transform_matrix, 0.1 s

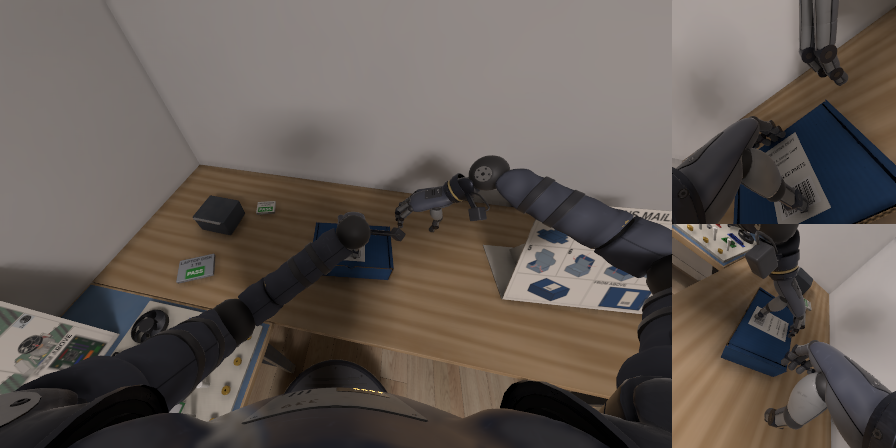R 511 -235 154, -1 -5 -100, 29 96 -5, 70, tips 15 4 124, 21 89 125, 4 89 125, -13 90 122, -28 92 108. L 513 -66 89, 5 -1 -100, -99 9 -5, 94, tips 15 10 123, 21 -98 125, 4 -100 125, -13 -99 122, -27 -97 106. Base. Head -1 52. Camera 123 -1 664, 61 -1 -79, -1 -100 0
right matrix: -0.957 0.290 -0.013 0.511 0.291 0.955 -0.052 -0.235 -0.003 -0.054 -0.999 0.154; gripper: 0.070; thumb: 0.015 0.004 0.124; index: 0.021 0.089 0.125; middle: 0.004 0.089 0.125; ring: -0.013 0.090 0.122; little: -0.028 0.092 0.108
left matrix: -0.091 -0.994 0.053 0.513 -0.996 0.091 -0.007 -0.066 0.002 -0.054 -0.999 0.089; gripper: 0.094; thumb: 0.015 0.010 0.123; index: 0.021 -0.098 0.125; middle: 0.004 -0.100 0.125; ring: -0.013 -0.099 0.122; little: -0.027 -0.097 0.106
base: 0.000 0.000 0.000
head: -0.010 0.911

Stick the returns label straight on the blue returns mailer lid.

right matrix: -0.957 0.290 -0.014 0.513 0.291 0.955 -0.052 -0.235 -0.001 -0.054 -0.999 0.153; middle: 0.004 0.090 0.125; little: -0.028 0.091 0.109
left matrix: -0.092 -0.995 0.030 0.512 -0.996 0.092 -0.004 -0.064 0.001 -0.030 -1.000 0.081; gripper: 0.086; thumb: 0.015 0.001 0.126; index: 0.021 -0.095 0.126; middle: 0.004 -0.098 0.126; ring: -0.013 -0.099 0.121; little: -0.027 -0.098 0.106
